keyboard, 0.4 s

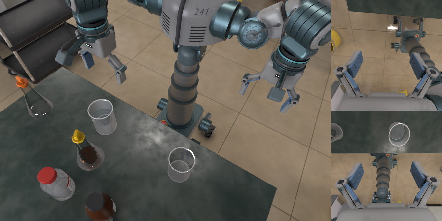R -145 425 419, 0 100 0, -86 0 51, 96. L 267 435 347, -1 100 0, -86 -1 51, 96. Base. Camera 1553, 3 81 58, 100 -4 0

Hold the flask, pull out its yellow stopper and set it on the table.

R> a10 s15 q2 x11 L> d17 f38 s14 k6 e7 j8 x3
